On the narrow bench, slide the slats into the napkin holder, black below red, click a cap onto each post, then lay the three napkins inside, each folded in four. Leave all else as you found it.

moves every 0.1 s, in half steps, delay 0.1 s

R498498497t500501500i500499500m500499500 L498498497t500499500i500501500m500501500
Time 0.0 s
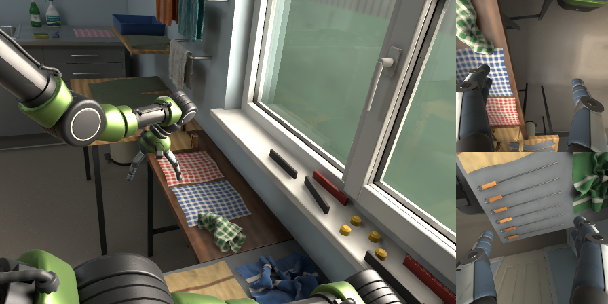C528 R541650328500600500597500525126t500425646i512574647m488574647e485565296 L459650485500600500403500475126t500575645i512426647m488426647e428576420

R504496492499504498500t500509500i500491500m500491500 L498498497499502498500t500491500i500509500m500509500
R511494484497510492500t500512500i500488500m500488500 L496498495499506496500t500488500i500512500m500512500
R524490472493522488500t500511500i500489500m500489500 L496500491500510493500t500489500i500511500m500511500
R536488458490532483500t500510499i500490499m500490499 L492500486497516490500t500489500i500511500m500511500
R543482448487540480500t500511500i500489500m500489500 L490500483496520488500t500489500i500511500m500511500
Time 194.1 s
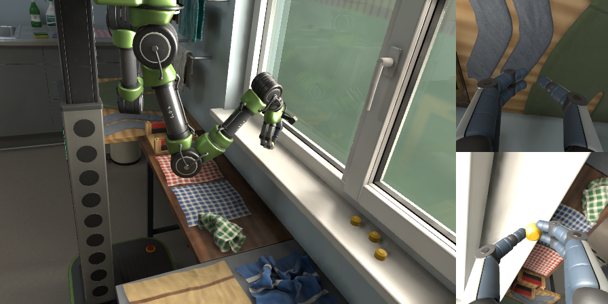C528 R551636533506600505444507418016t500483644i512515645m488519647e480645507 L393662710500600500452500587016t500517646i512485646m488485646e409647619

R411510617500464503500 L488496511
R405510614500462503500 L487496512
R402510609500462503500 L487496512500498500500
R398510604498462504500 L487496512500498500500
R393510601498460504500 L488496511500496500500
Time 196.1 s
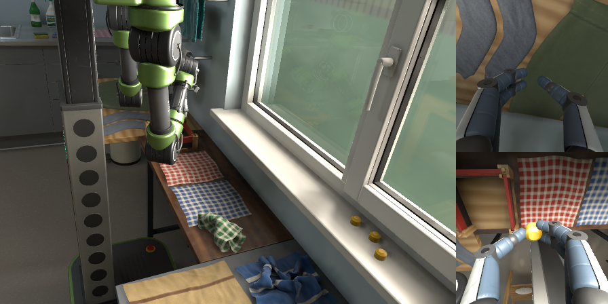C528 R461651602503600495551495414016t500483644i512515645m488519647e459646522 L384660721500600500445500583016t500517646i512485646m488485646e406644631

R399588529500466500500 L489496508500496500500
R416590521500472500500 L489494508
R447582513500482500500 L492496506
R470570507 L494496505
R488546501
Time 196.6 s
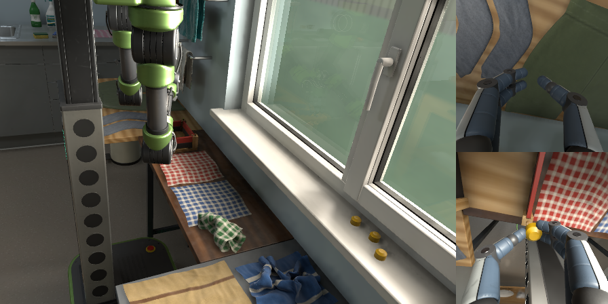C528 R441667608505600495569493428016t500483644i512515645m488519647e455647520 L382659723500600500443500582016t500517646i512485646m488485646e405643634

Rt500522490i500486494m500474487
Rt500518493i500489496m500476489
hold
hold
hold
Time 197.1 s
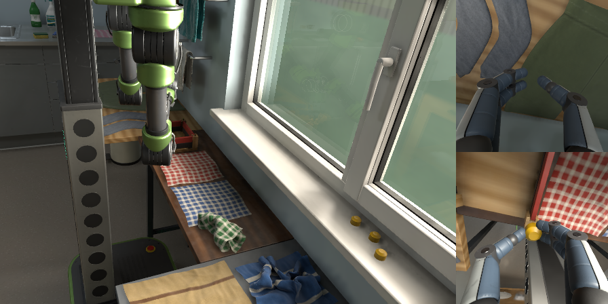C528 R440673609505600495570493429017t500482644i512515645m488518646e455647518 L382659724500600500443500582016t500517646i512485646m488485646e405643634

hold
R500500497
R501500494 L501496494
hold
hold
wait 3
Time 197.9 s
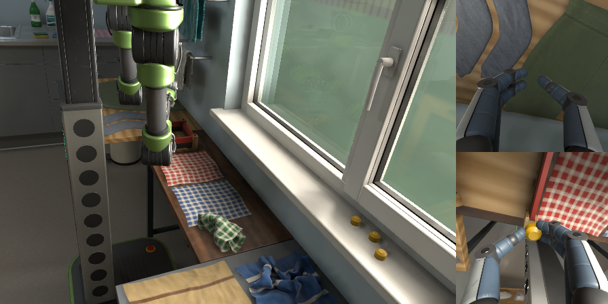C528 R440673608505600495570493429017t500482644i512515645m488518646e455647518 L382659724500600500443500582016t500517646i512485646m488485646e405643634

R499504498501500502500
R498508497502500503500
R499512496
R499512496502500503500
R499512496
R498510497
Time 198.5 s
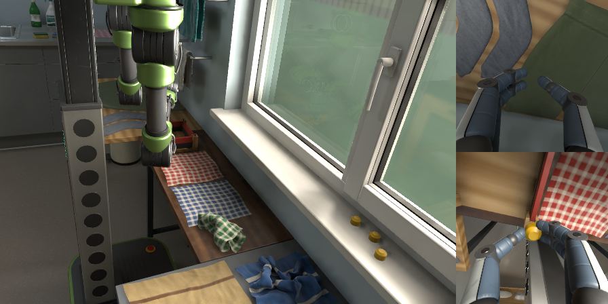C528 R440675608503600496570495428017t500482644i512515645m488518646e455647516 L382659724500600500443500582016t500517646i512485646m488485646e405643634

R498510497
R499508498
R499508498
R499506498
R500506497
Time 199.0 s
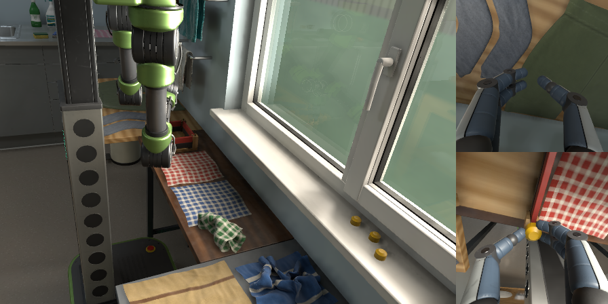C528 R440677608503600496570495429017t500482644i512515645m488518646e455648516 L382659724500600500443500582016t500517646i512485646m488485646e405643634

R500506497
R500506497
R499506498
R499506498
hold
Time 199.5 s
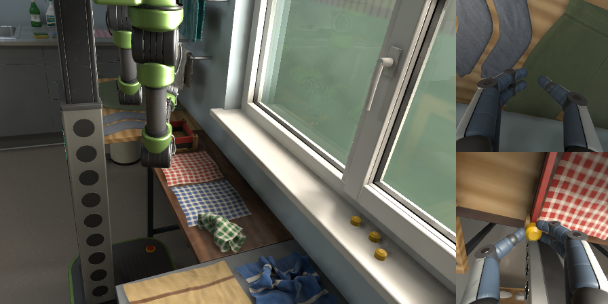C528 R440678608503600496570495428017t500482644i512515645m488518646e455648515 L382659724500600500443500582016t500517646i512485646m488485646e405643634

R500504497
Rt500522490i500487496m500474488
Rt500525488i500485494m500472486
Rt500528486i500483493m500470485
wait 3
R499506496
hold
R499510496
hold
R499512496
R500512497
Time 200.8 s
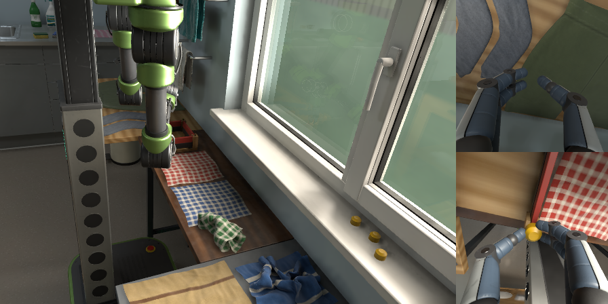C528 R440679608503600497570496428016t500483644i512514645m488518646e455648515 L382659724500600500443500582016t500517646i512485646m488485646e405643634

R500514497
R500516497
R500518497
R500518497
R500520497t500528485i500480491m500474489
hold
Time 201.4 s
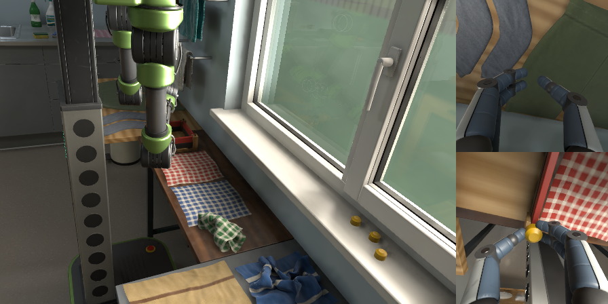C528 R440680608503600497570495428015t500483644i512514645m488518646e455648515 L382659723500600500443500582016t500517646i512485646m488485646e405643634

R500518497
hold
R502518496
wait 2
R502512496
R502504496
R502500496
R502496496
R502492496
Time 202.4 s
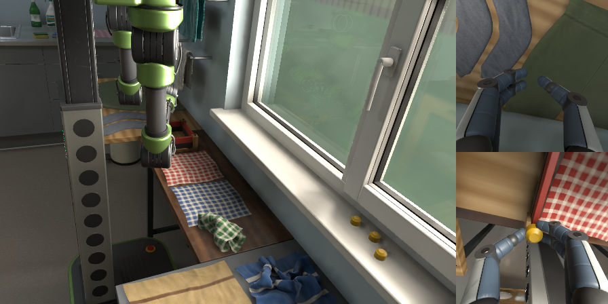C528 R440680608503600496570495429015t500484643i512514644m488518646e455648515 L382659724500600499443500582016t500517646i512485646m488485646e405643634

R501490494
hold
R498492497
hold
hold
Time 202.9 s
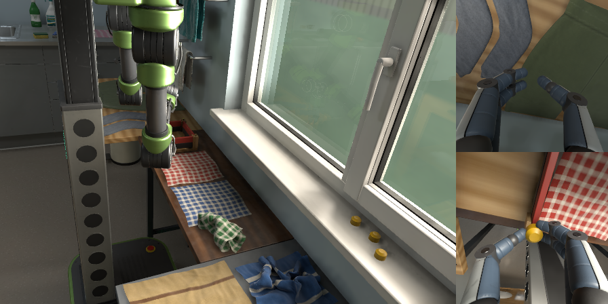C528 R440679608503600496570495429015t500484643i512515645m488518646e455648515 L382659724500600500443500582016t500517646i512485646m488485646e405643634

hold
R499500498t500522490i500483493m500478492
R499502498t500509497i500493498m500491498
Rt500499500i500501500m500501500
Rt500498500i500502500m500502500
Rt500497499i500503499m500503499
Rt500497499i500503499m500503499
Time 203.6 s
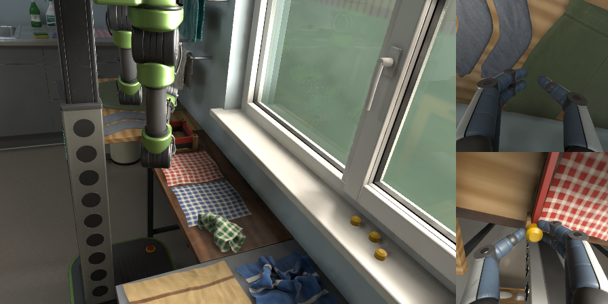C528 R440680608503600496570495428020t500482644i512517646m488521647e455648515 L382659724500600500443500582016t500517646i512485646m488485646e405643634

Rt500493501i500507500m500505499
Rt500494502i500508501
R500496497t500493502i500508501m500505500
R500478497t500494501i500507501m500505500
R503454498t500495501
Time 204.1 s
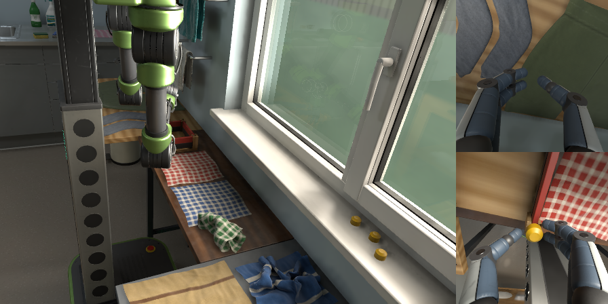C528 R440679608503600496570495428034t500474645i512525646m488527646e455648515 L382659724500600500443500582016t500517646i512485646m488485646e405643634

R515422496502498499500
R531400494505498496500
R558394491511496494500t500499500
R584400489514496492500
R603410487518494491500
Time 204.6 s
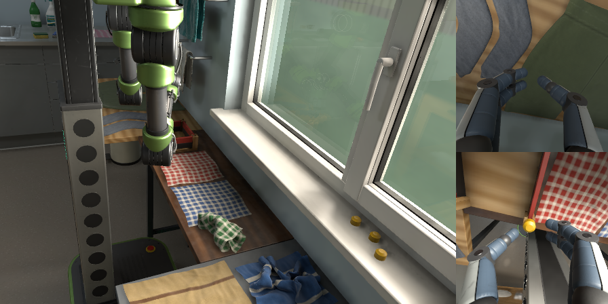C528 R444665608504600499570496429043t500469646i512530646m488530646e456647518 L382659724500600500443500582016t500517646i512485646m488485646e405643634

R612416486520494490500
R615422483520494487500
R616426481521492484500
R619434475520492480500
R623444470521490474500
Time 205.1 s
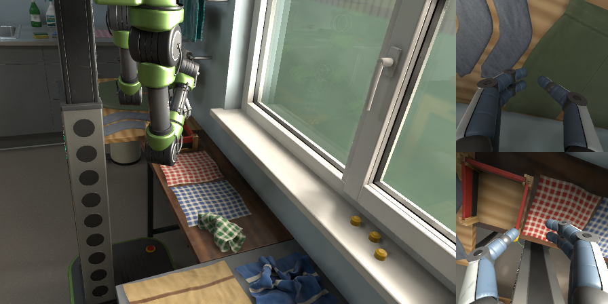C528 R465649606510599513573501432044t500469646i512530646m488530646e459647520 L382659724500600500443500582016t500517646i512485646m488485646e405643634

R627456462520488470500
R629466458519486466500
R628474454518486461500
R628480454516486458500
R624486452514484455500
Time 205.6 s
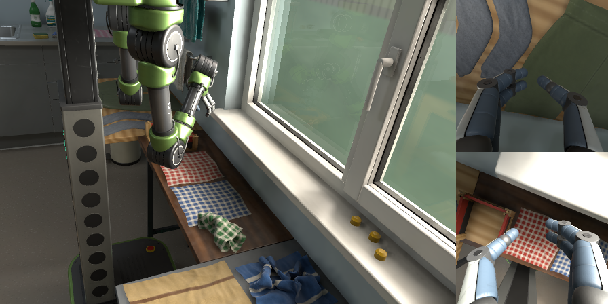C528 R491640600527592528578496438044t500469646i512530646m488530646e463647517 L382659724500600500443500582016t500517646i512485646m488485646e405643634

R621490451510484453500
R617492449507484452500
R610494447506484451500
R605494446503484450500
R598494444498484451500
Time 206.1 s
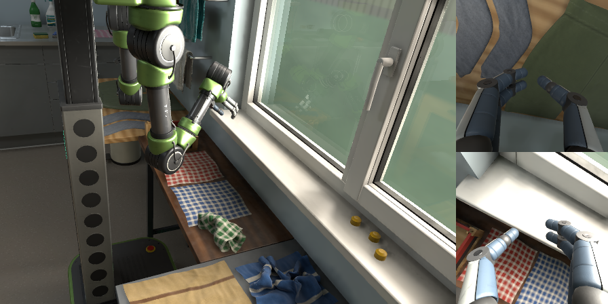C528 R516637592549578539581476446044t500469646i512530646m488530646e462648511 L382659724500600500443500582016t500517646i512485646m488485646e405643634

R594492442496484451500
R589492438493482450500
R583492437490482453500
R577490437488482454500
R573488435484482455500
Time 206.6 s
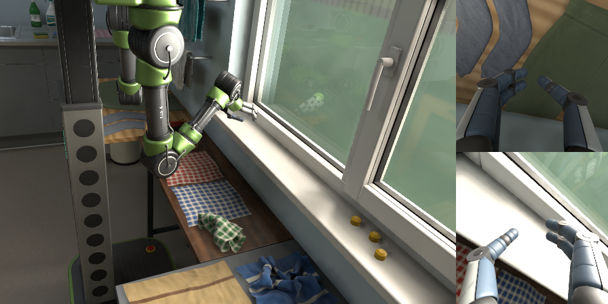C528 R535636581567559545574449456044t500469646i512530646m488530646e459648506 L382659724500600500443500582016t500517646i512485646m488485646e405643634

R569488433482482456500
R564486432479482456500
R560486430478482457500
R556486428474482459500
R553486427473482460500
